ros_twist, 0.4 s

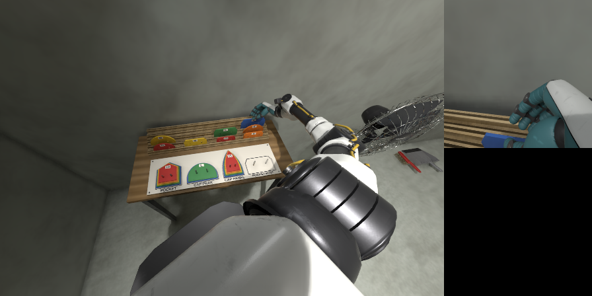R 456 -586 131, 41 58 -70, 85 -52 7, 18, tips 15 30 124, 21 63 125, 4 64 126, -12 64 122, -27 66 110. Base. Head -37 55. Camera 49 -51 727, 46 -34 -82, -60 -80 0

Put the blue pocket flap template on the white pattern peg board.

twist: {linear: {x: 0.005, y: 0.011, z: -0.070}, angular: {x: 0.00, y: 0.00, z: 0.00}}
gripper: {position: 0.018}
thumb: {thumb_x: 0.000, thumb_y: 0.000, thumb_z: 0.000}
index: {index_x: 0.000, index_y: 0.000, index_z: 0.000}
middle: {middle_x: 0.000, middle_y: 0.000, middle_z: 0.000}
ring: {ring_x: 0.000, ring_y: 0.000, ring_z: 0.000}
little: {little_x: 0.000, little_y: 0.000, little_z: 0.000}
cmd_vel: {linear: {x: 0.000, y: 0.000}, angular: {z: 0.000}}
head: {pan: 0.00, tilt: 0.00}
